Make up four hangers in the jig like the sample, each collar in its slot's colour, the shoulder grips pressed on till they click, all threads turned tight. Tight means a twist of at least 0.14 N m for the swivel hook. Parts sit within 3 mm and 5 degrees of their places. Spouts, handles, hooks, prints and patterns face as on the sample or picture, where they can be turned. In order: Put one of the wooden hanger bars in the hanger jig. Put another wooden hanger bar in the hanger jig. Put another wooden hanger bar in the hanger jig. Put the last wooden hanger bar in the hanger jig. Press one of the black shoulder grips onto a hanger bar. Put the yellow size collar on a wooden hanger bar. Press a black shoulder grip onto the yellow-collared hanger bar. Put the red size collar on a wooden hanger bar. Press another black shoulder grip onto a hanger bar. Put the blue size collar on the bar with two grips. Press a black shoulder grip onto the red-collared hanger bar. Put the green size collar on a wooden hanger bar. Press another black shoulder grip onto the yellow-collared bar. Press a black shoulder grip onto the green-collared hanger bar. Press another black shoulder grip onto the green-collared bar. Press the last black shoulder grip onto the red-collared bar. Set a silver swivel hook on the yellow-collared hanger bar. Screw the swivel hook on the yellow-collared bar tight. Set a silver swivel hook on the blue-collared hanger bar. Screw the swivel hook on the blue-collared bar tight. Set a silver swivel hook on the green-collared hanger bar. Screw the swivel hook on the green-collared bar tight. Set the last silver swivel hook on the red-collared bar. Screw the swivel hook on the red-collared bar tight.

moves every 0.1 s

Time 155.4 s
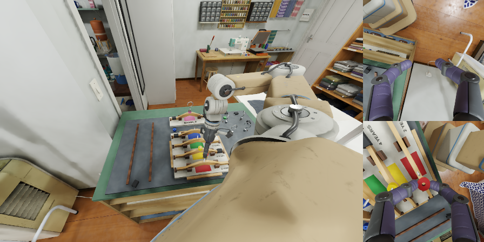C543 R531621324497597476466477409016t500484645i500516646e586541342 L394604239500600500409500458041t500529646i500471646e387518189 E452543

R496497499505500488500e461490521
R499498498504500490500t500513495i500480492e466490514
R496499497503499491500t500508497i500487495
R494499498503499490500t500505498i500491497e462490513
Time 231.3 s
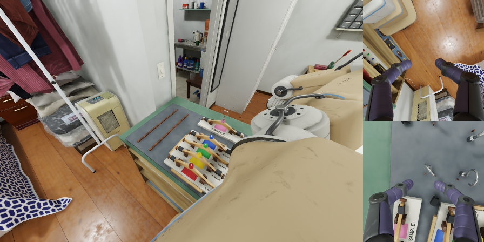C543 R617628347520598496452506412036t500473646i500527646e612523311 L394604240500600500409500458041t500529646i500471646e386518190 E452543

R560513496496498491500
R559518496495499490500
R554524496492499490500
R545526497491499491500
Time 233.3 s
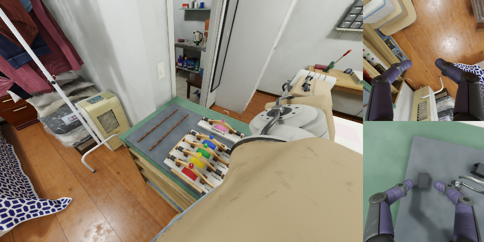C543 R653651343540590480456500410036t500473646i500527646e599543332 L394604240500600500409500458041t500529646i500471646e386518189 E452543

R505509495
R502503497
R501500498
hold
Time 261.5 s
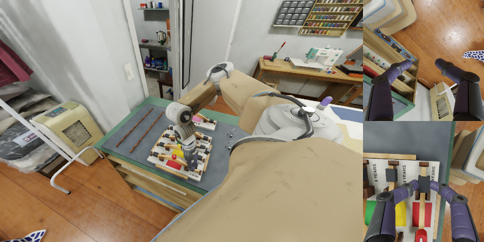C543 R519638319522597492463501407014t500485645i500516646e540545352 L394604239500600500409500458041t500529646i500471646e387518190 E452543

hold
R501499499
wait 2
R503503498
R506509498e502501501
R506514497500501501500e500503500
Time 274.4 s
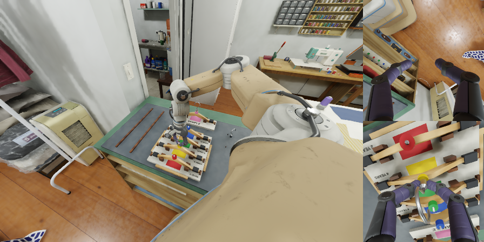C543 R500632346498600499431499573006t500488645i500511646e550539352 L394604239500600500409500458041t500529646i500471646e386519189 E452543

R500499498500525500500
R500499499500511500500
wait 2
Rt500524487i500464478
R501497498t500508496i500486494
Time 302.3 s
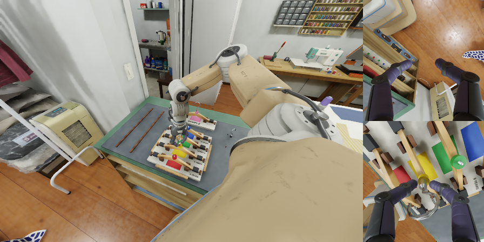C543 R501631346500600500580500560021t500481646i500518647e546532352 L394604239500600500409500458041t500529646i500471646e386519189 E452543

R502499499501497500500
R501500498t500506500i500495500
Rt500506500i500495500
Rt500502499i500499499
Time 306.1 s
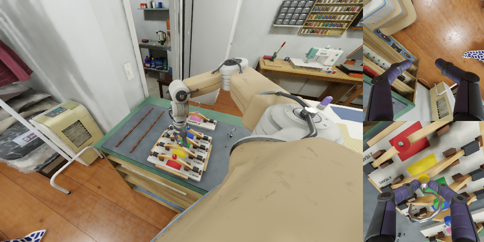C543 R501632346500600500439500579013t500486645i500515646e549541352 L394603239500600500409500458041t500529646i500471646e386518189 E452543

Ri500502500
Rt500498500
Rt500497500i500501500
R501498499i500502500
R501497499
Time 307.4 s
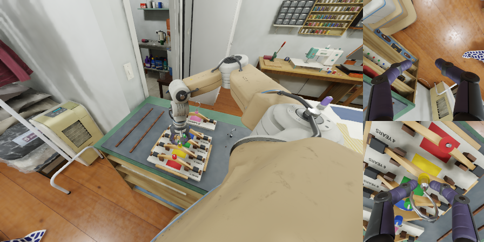C543 R501631346500600500402500479021t500481646i500518646e549539352 L394603239500600500409500458041t500529646i500471646e386518189 E452543

R501498499500447500500
R501499498500447500500
R501499498500447500500e496495500
R500498499501448500500
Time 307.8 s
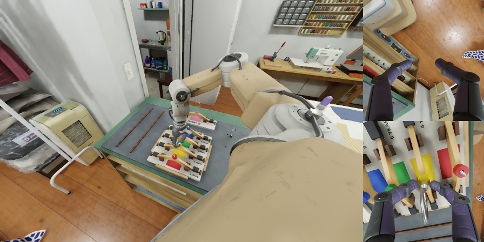C543 R501631346500600500442500419021t500481646i500518646e548537352 L394603239500600500409500458041t500529646i500471646e386518189 E452543

R500498499501448500500
R501498499500447500500
R501499499500448500500
R500498499500448500500e496495500
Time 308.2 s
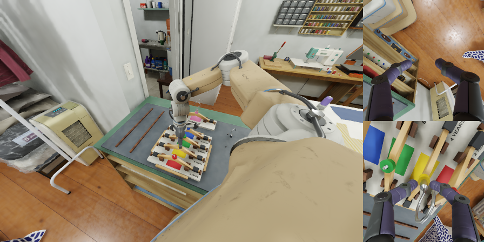C543 R501631346500600500513500401021t500481646i500518646e548536352 L394603239500600500409500458041t500529646i500471646e386518189 E452543

R500498498500448500500
R501498499500447500500
R501499499501448500500e494495499
R500499499501448500500
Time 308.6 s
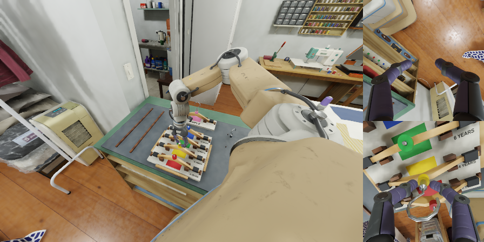C543 R501632346500600500578500437021t500481646i500518646e547534352 L394604239500600500409500458041t500529646i500471646e386519189 E452543

R500499498500450500500
R501498499500456500500
R501498499500468500500
R501498499500484500500
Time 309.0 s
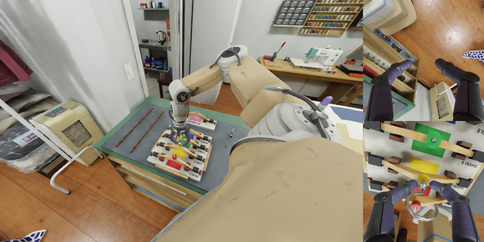C543 R501631346500600500599500486021t500481646i500518646e546533352 L394604239500600500409500458041t500529646i500471646e386519189 E452543

hold
hold
R500499498500499500500t500504500i500496500
R500499498500498500500
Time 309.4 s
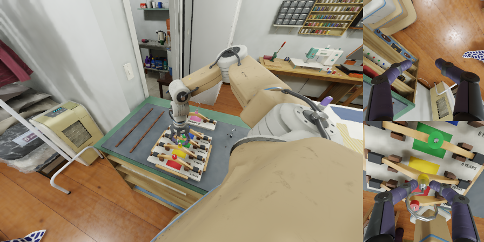C543 R501631346500600500599500489017t500483646i500517646e546532352 L394604239500600500409500458041t500529646i500471646e386519189 E452543

R500499498t500504500
Rt500504500i500496500
R501500498t500499500i500496500
Ri500496500
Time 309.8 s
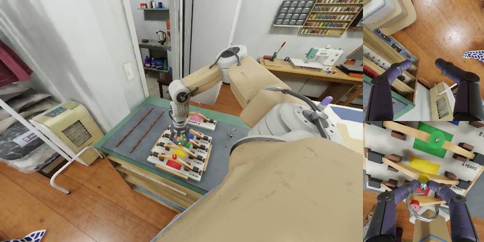C543 R501632346500600500599500489011t500485646i500513646e546533352 L394604239500600500409500458041t500529646i500471646e387519189 E452543

Rt500501500i500499500
R500499499500503500500t500515495i500483492
R500499499500517500500t500526487i500467479
R501499499500533500500t500532480i500457468
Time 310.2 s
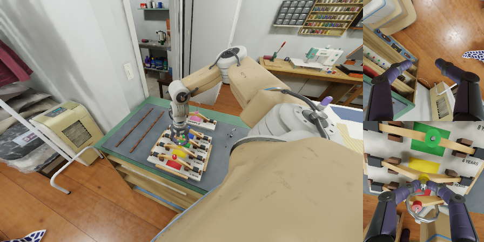C543 R501632346500600500596500474006t500488645i500511645e546533352 L394604239500600500409500458041t500529646i500471646e387519189 E452543

R501499499501546500500
R501498499501553500500
R501498499500556500500
R501498499500557500500
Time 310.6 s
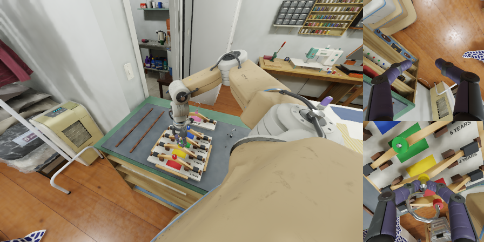C543 R501632346500600500552500415006t500488645i500511645e547536352 L394604239500600500409500458041t500529646i500471646e386519189 E452543

R501499499500557500500e499503500
R501499499500557500500
R501499498500558500500
R501499498500557500500
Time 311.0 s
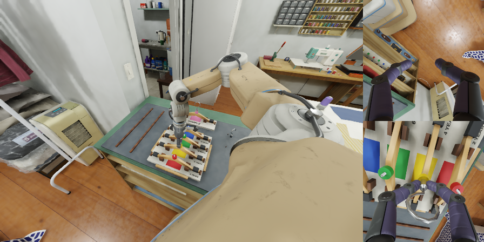C543 R501632346500600500474500403006t500488645i500511645e548537352 L394604239500600500409500458041t500529646i500471646e387518189 E452543

R502499499500558500500e500504501
R502499499500557500500
R502498499500558500500
R502499498500556500500
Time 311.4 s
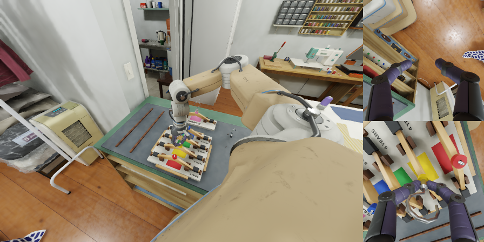C543 R501632346500600500412500452006t500489645i500511645e549539352 L394603239500600500409500458041t500529646i500471646e387518189 E452543

R501499498501557500500e498503500
R501499498500556499500
R502499499500551500500
R502499499500544500500e496496501
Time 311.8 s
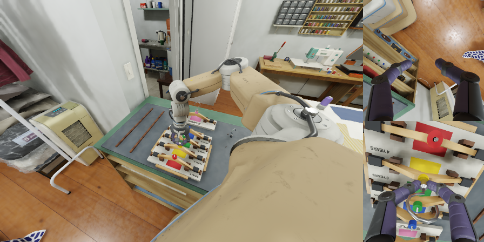C543 R501632346500600500404500526006t500489645i500511645e549541352 L394604239500600500409500458041t500529646i500471646e387518189 E452543

R501499498500527500500
hold
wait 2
Rt500516492i500475487
R502498498t500499500i500499500
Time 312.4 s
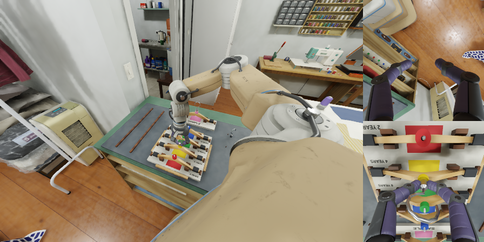C543 R501632346500600500409500541007t500488645i500512646e549539352 L394603239500600500409500458041t500529646i500471646e387518189 E452543

Rt500498500i500502500
Rt500496500i500503500
R501498499
hold
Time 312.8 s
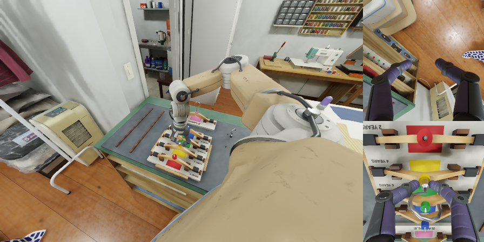C543 R501632346500600500409500541015t500484645i500516646e549539352 L394603239500600500409500458041t500529646i500471646e387518189 E452543

Ri500499499
hold
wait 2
R500498498500492500500i500498499
R500498498500477500500
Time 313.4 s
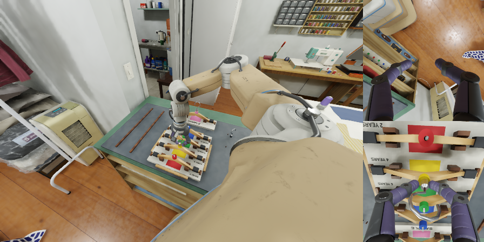C543 R501632346500600500406500533015t500484645i500516645e549539352 L394603239500600500409500458041t500529646i500471646e386518189 E452543

R500498499500462500500
R501498499500453500500e496494500
R501498499500449500500
R501498498500448500500
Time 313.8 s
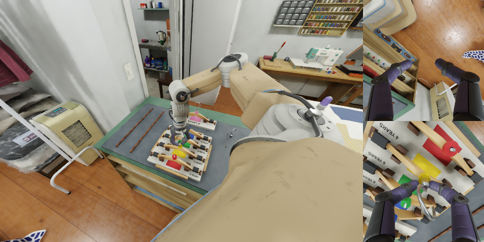C543 R501632346500600500405500468015t500484645i500516645e548537352 L394604239500600500409500458041t500529646i500471646e387519189 E452543

R501499498500447500500
R501499498500448500500
R501498499500448500500e496494500
R502498499500448500500
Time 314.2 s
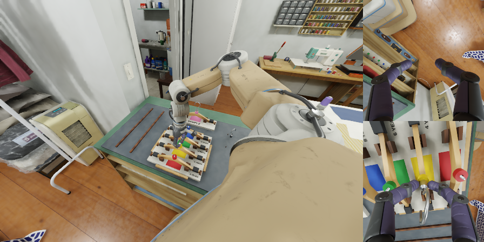C543 R501631346500600500452500412014t500484645i500515645e548536352 L394604239500600500409500458041t500529646i500471646e386518189 E452543

R500498499501447500500i500501501
R500499499501447500500t500498501i500503501
R500499499500448500500i500503501
R501498499500447500500t500498501e495495499
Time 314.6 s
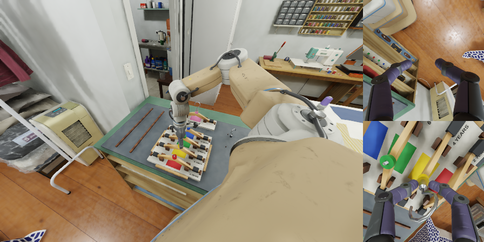C543 R501632346500600500525500403018t500483646i500517646e547535352 L394604239500600500409500458041t500529646i500471646e386518189 E452543

R501498499500448500500i500502501
R501498498500448500500
R500499498500448500500t500499500
R500499499500447500500
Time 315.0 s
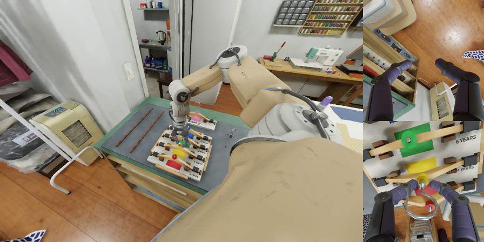C543 R501632346500600500584500446020t500482646i500518647e546533352 L394604239500600500409500458041t500529646i500471646e386518189 E452543

R500499499500448500500
R501498499500448500500
R501498499500450500500
R501498499500455500500e502505501
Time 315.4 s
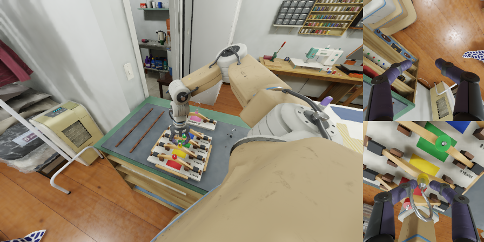C543 R501631346500600500599500515021t500481646i500518647e546532352 L394604239500600500409500458041t500529646i500471646e386518189 E452543

R500499498500468500500
R501499499500485500500
hold
hold
R500498498500500500500
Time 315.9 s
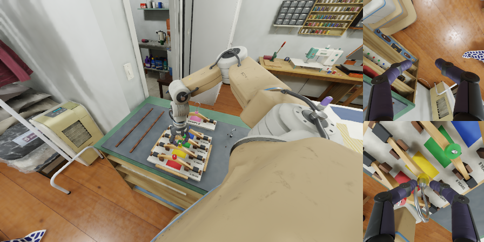C543 R501632346500600500594500535021t500481646i500518647e546533352 L394604239500600500409500458041t500529646i500471646e386519189 E452543

R500498499500499500500t500505500i500495500
R500498499500497500500
R500499500t500505500i500495500
Rt500505500i500495500
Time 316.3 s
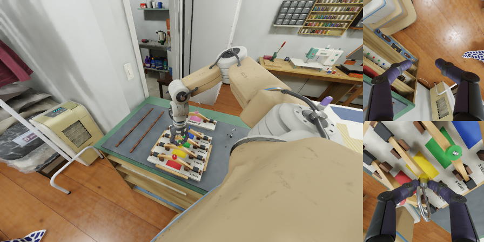C543 R501632346500600500593500538011t500486646i500514647e546533352 L394604239500600500409500458041t500529646i500471646e386519189 E452543

Rt500501500i500495500
Rt500506497i500490495
R501500499501507501500t500519490i500472484
R500500499501522501500t500530482i500459471
R500499499500535500500t500532480i500457468
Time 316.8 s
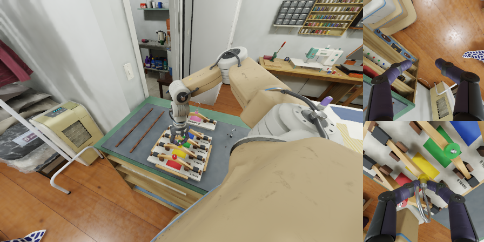C543 R501632346500600500597500526006t500488645i500511646e547534352 L394604239500600500409500458041t500529646i500471646e386519189 E452543

R500498499500545500500
R501498499500549500500
R501498498500550500500
R501499498500547500500
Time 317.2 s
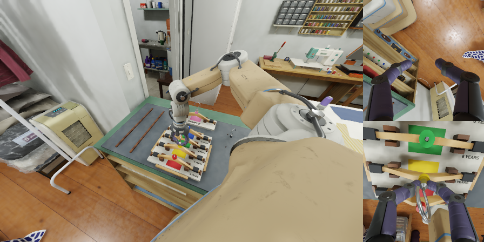C543 R501632346500600500592500460006t500489645i500511646e547536352 L394604239500600500409500458041t500529646i500471646e386519189 E452543

R501499499500542500500e499502500
R501499499500532500500
R501499499500516500500
hold
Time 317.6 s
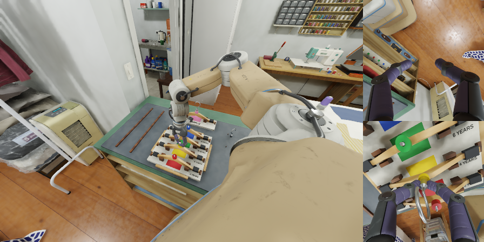C543 R501631346500600500566500425006t500489645i500511645e548536352 L394603239500600500409500458041t500529646i500471646e387518189 E452543

hold
R501498499500516500500
R501498499500532500500
R501499499501540500500
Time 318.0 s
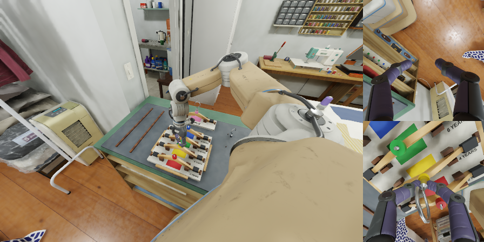C543 R501631346500600500548500412006t500489645i500511645e548537352 L394603239500600500409500458041t500529646i500471646e387518189 E452543

R501499499501538500500
R501499499500524500500
R502499499500510500500
hold
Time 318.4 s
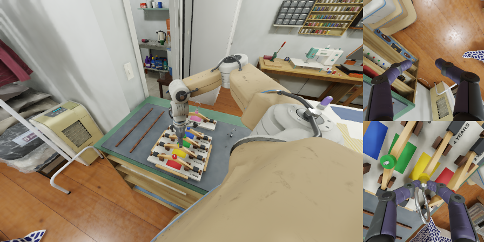C543 R501632346500600500514500401006t500489645i500511645e548538352 L394603239500600500409500458041t500529646i500471646e387518189 E452543

hold
R501499499500515500500e497498500
R502499499500531500500
R502499499501540500500
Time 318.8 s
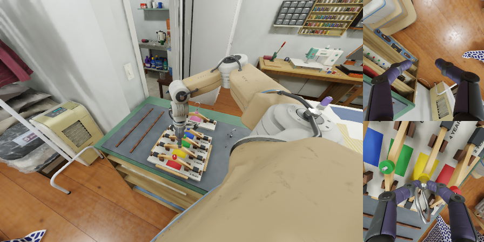C543 R501632346500600500492500400006t500489645i500511645e548539352 L394604239500600500409500458041t500529646i500471646e387519189 E452543

R502499499501538500500
R502499498500524500500
hold
hold
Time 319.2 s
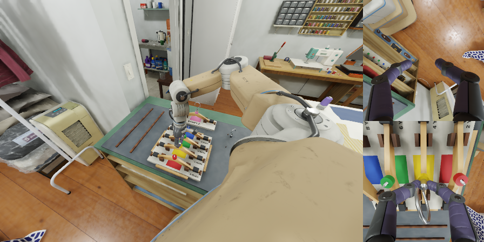C543 R501632346500600500458500409006t500489645i500511645e549540352 L394604239500600500409500458041t500529646i500471646e387519189 E452543

hold
R502499499501516500500
R502499499501532500500
R502499498500540500500
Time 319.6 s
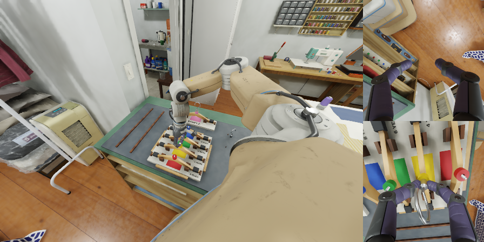C543 R501632346500600500439500421006t500489645i500511645e549540352 L394604239500600500409500458041t500529646i500471646e387519189 E452543

R502499498500537500500e498500500
R502499499500524500500
hold
hold
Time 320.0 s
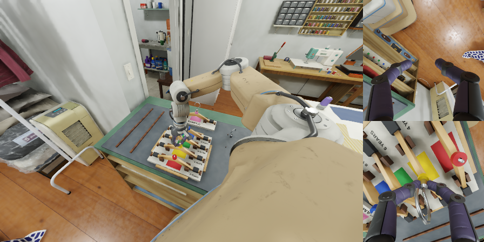C543 R501632346499600500415500447006t500489645i500511646e550541352 L394604239500600500409500458041t500529646i500471646e387519189 E452543

hold
R501499498500507499500
R501499498500513499500
R502499499500517500500
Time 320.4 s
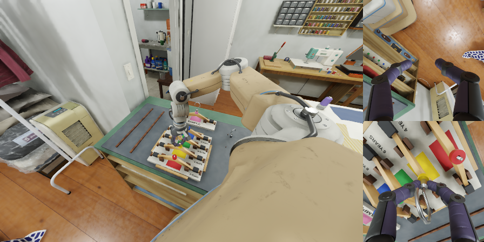C543 R501632346500600500411500455006t500489645i500511646e549541352 L394604239500600500409500458041t500529646i500471646e387519189 E452543

R502499499500517500500e499497500
R502499499500515500500
R501499498500511499500
R501499498500507500500e495497501
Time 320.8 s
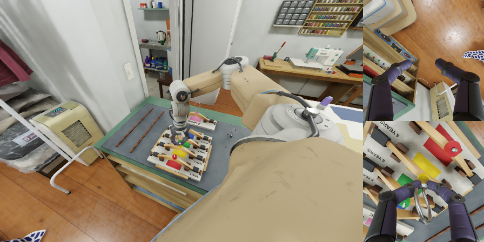C543 R501632346500600500403500475006t500489645i500511646e549540352 L394604239500600500409500458041t500529646i500471646e387519189 E452543

hold
hold
R502498499
R502498499500497499500
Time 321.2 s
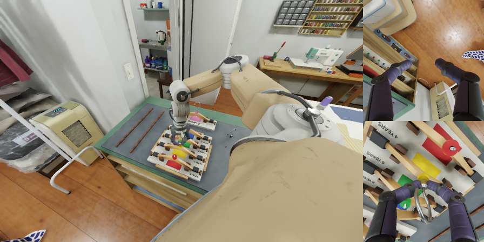C543 R501632346499600500403499477006t500489645i500511646e549539352 L394604239500600500409500458041t500529646i500471646e387519189 E452543

R502498499500484499500
R501499499501468500500
R501499499501456500500
R501499498500449500500
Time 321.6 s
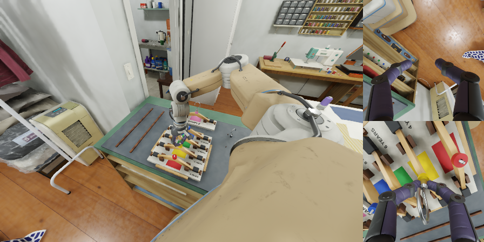C543 R501632346499600500423500436006t500489645i500511646e549539352 L394604239500600500409500458041t500529646i500471646e387519189 E452543

R501498498500445499500
R502499499500445499500e494494500
R502499499500445500500
R502499499500446500500
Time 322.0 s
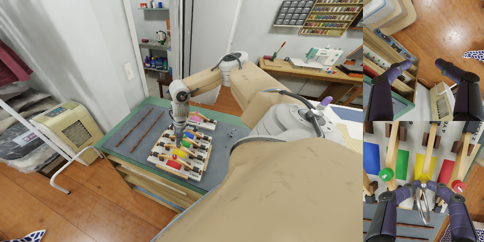C543 R501632346500600500488500401006t500489645i500511645e548537352 L394604239500600500409500458041t500529646i500471646e387518189 E452543

R502498499501445500500
R501499499501445500500
R501499498500445500500e495494500
R501499498500444500500
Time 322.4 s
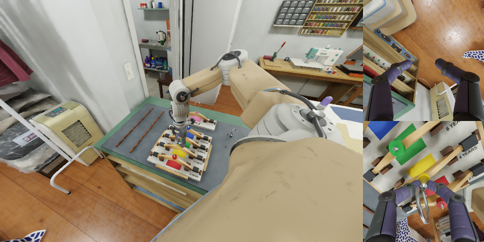C543 R501632346500600500560500420006t500489645i500511645e547535352 L394604239500600500409500458041t500529646i500471646e387519189 E452543

R501498499501444500500
R501499499501445500500
R501499499501446500500e493493499
R501499498500447500500e497496500
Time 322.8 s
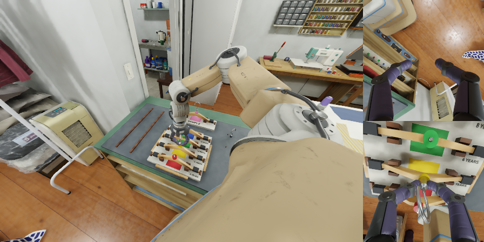C543 R501632346500600500599500485006t500489645i500511646e546533352 L394604239500600500409500458041t500529646i500471646e387519189 E452543

R501498498500447500500
R501498498500446500500
R501498499500446500500
R501498499500447500500e498500500
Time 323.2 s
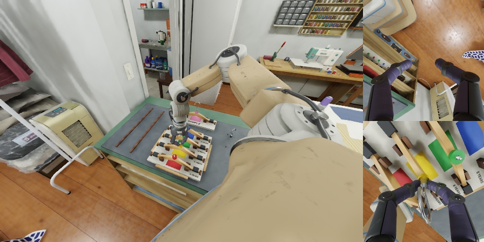C543 R501632346500600500582500557006t500489645i500511646e546532352 L394604239500600500409500458041t500529646i500471646e387518189 E452543

R500498499500447500500e501506501
R500499498500448500500
R501499499500451500500
R501498499500459500500
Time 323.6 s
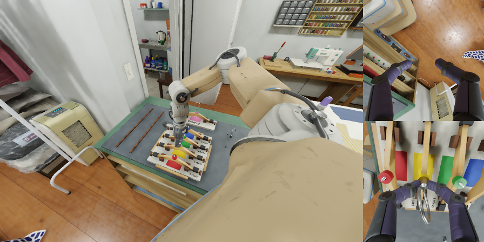C543 R501632346500600500524500597006t500489645i500511646e546534352 L394604239500600500409500458041t500529646i500471646e386519189 E452543

R501498499500475500500
hold
hold
hold
R500498498t500516492i500475487
